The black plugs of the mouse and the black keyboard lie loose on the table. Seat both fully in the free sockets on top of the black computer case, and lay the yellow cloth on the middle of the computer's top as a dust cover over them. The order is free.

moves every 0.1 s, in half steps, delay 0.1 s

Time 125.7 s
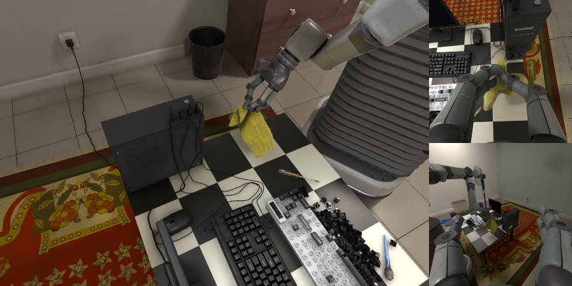C552 R551546553472507404404497528126t500425646i512574647m488574647e649574574 L530639397444577470464510593000t500506642i512495646m488493645e577532347

L463418510513474502500t500495498i500508497
L460422504510480502500t500494498
L452422504507484502500
L445426499
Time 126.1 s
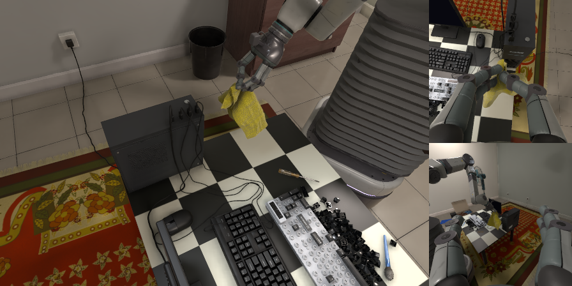C552 R551546553472507404404497528126t500425646i512574647m488574647e650574574 L522622399447578467449501586000t500506643i512495646m488494645e570508356

L442428496501496501500t500493497i500509496
L446436495m500507497
L449448492
L444476487
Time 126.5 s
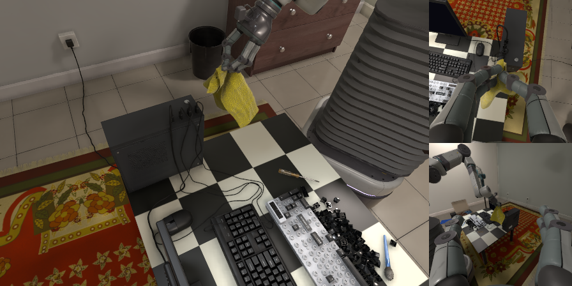C552 R551546553472507404404497528126t500425646i512574647m488574647e650574574 L512606398448578467446499584000t500506643i512495646m488494645e573494360

L439504478e500502500
L435518473e494516497
L433520472e493516498
L433518472
